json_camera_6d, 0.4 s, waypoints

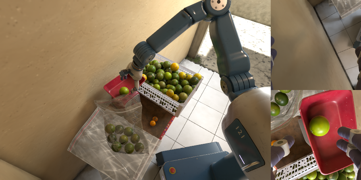R -37 -31 865, -31 51 80, -52 -80 31, 70, tips 0 -45 146, 12 43 147, -12 43 147. L 28 320 295, -41 41 81, 85 -13 50, 126, tips 0 75 145, 12 -74 147, -12 -74 147. Camera 960, 4 -62 -79
{"right": {"position": [-0.037, -0.031, 0.865], "rotation": [-0.797, 0.313, -0.516, -0.515, -0.798, 0.311], "gripper": 0.070, "thumb": [0.000, -0.045, 0.146], "index": [0.012, 0.043, 0.147], "middle": [-0.012, 0.043, 0.147]}, "left": {"position": [0.028, 0.320, 0.295], "rotation": [-0.317, -0.900, 0.298, 0.853, -0.133, 0.505], "gripper": 0.126, "thumb": [0.000, 0.075, 0.145], "index": [0.012, -0.074, 0.147], "middle": [-0.012, -0.074, 0.147]}}

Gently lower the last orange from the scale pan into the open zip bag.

{"right": {"position": [-0.036, -0.024, 0.896], "rotation": [-0.704, 0.400, -0.587, -0.607, -0.768, 0.204], "gripper": 0.070, "thumb": [0.000, -0.045, 0.146], "index": [0.012, 0.043, 0.147], "middle": [-0.012, 0.043, 0.147]}, "left": {"position": [0.027, 0.320, 0.294], "rotation": [-0.317, -0.900, 0.299, 0.853, -0.133, 0.505], "gripper": 0.126, "thumb": [0.000, 0.075, 0.145], "index": [0.012, -0.074, 0.147], "middle": [-0.012, -0.074, 0.147]}}
